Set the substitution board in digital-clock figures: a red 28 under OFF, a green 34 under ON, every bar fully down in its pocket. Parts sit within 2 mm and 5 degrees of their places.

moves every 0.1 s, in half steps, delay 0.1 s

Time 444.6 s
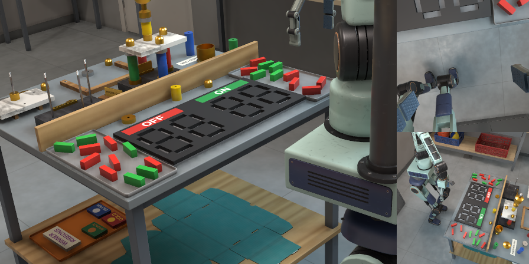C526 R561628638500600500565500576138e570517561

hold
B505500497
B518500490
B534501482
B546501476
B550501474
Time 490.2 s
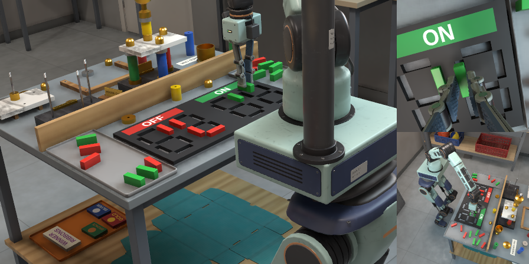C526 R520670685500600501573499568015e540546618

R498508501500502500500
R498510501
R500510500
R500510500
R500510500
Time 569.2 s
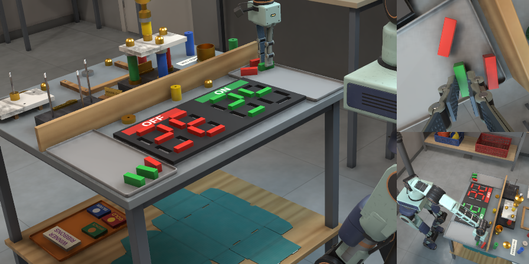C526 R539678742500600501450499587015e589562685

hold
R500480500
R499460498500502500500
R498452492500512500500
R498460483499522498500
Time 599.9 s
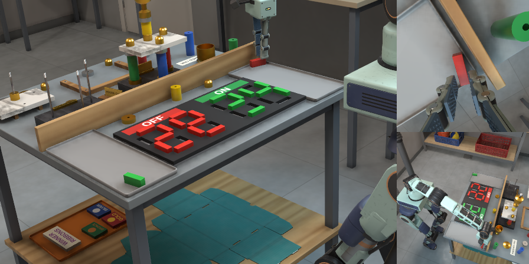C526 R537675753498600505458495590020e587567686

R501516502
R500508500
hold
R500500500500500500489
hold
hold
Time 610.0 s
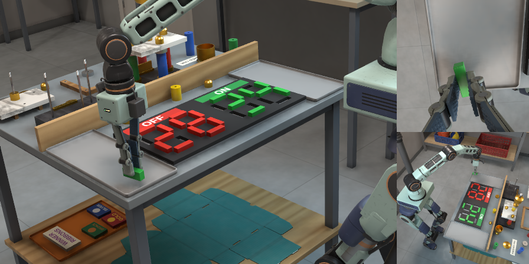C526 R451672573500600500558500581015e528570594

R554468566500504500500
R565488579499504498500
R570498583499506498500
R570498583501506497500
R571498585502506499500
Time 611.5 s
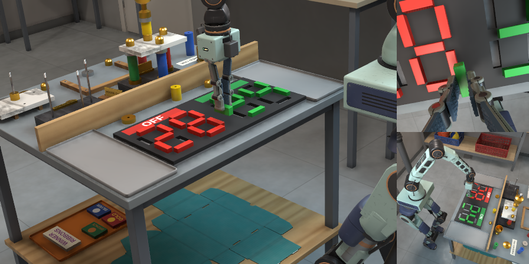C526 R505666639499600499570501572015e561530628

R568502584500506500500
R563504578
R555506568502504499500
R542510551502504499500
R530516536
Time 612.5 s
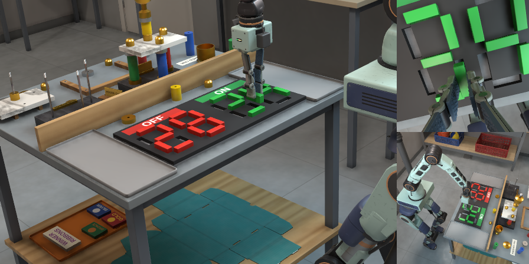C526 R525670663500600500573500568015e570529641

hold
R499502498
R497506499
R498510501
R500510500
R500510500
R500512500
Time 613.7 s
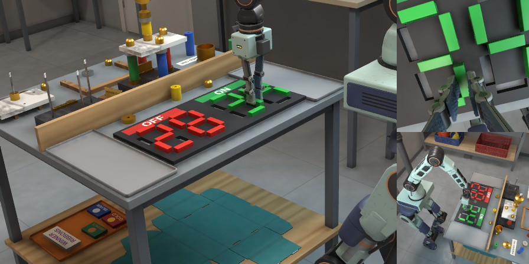C526 R525675663500600500573500568015e567531642

R500506500
R500504500500500500515
hold
hold
hold
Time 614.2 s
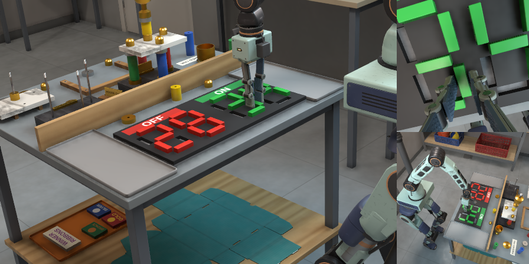C526 R525677663500600500573500568029e566532643

hold
hold
R500482500
R501460497
R505438493
R510428488
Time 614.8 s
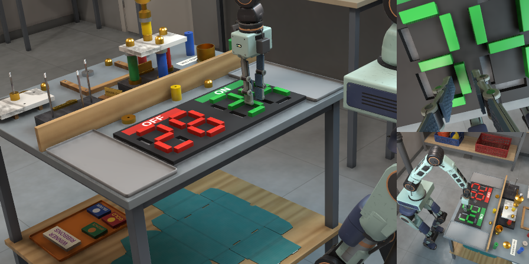C526 R525673663499600500573500568030e569530641

R522426473
R536432457
R541448449
R541462448
R535474455
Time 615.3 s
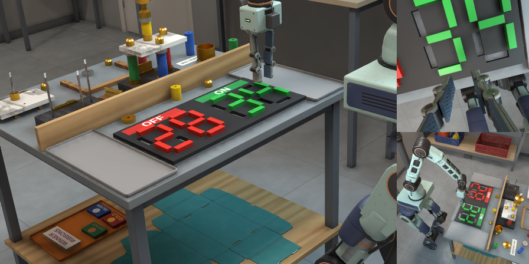C526 R532655655499600500573500568030e584518629

R526480467
R517488480
R510494488
hold
hold
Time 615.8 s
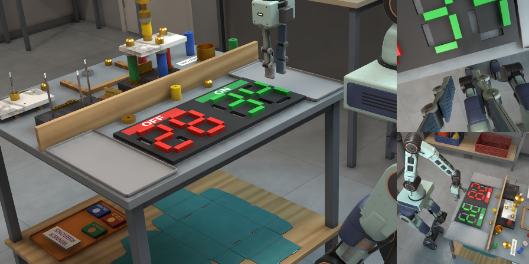C526 R539650646499600500573500568030e591514622

hold
hold
hold
hold
hold
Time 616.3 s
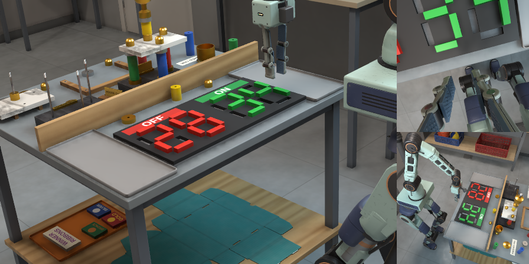C526 R539650646500600500573500568030e591514622

hold
hold
hold
hold
hold
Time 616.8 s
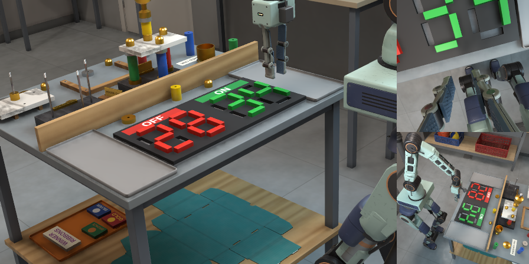C526 R539650646500600500573500568030e591514622

done
